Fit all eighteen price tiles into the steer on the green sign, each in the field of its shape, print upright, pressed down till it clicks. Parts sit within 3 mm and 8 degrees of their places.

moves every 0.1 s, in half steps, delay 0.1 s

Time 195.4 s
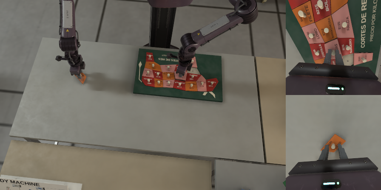C563 R412830450500600500504500600030e412724515 L559826450500600500539500592012e620719472

R501506504 L500500502
R502500500
hold
hold
R501498504
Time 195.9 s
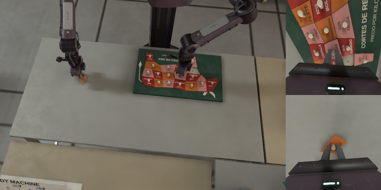C563 R412832450500600500504500600014e412725515 L559826450500600500539500592012e619719472

hold
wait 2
L502500502
L501502504
L501506504
L500510502
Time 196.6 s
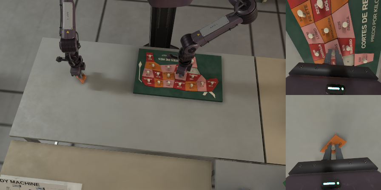C563 R412832450500600500504500600012e412725515 L559826450500600500539500592012e619719472

L502512502
L502516502
L502520502
L502526502
L502526502
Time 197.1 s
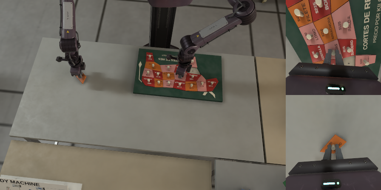C563 R412831450500600500504500600012e412725515 L559829450500600500539500592012e618721472

hold
L502508502
L502496502
L502494502
hold
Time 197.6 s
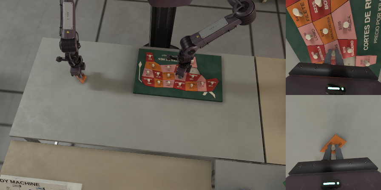C563 R412832450500600501504499600012e412725514 L559830450500600500539500592012e618722472

hold
R500486502 L502496502500500500518
R503474503
R513462503500498500500
R528456504500496500500
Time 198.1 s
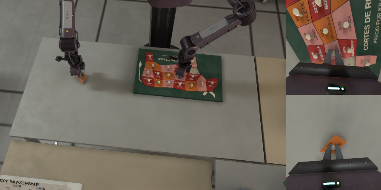C563 R412829450500600500504500600012e412725516 L559830450500600500539500592012e619722472

R561454505500494500500
R596460509500490500500 L503494503
R619470508500486500500 L503480503
R629480510500484500500 L503464503
R632488512502484500500e517488449 L510460500500498500500
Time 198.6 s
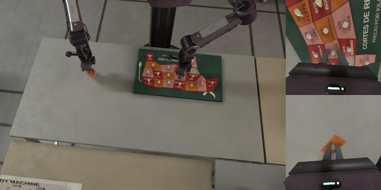C563 R432819451500600500496500600012e412724517 L559827450500600500539500592030e619720472

R632492512500484500500e525486437 L522462497500492500500
R633496509500484500500e531488426 L554470492500482500500
R634498511500484500500e541490417 L585476487500474500500
R634498511500486498500 L607478482500468500500
R632498512500486498500 L617482482500464500500
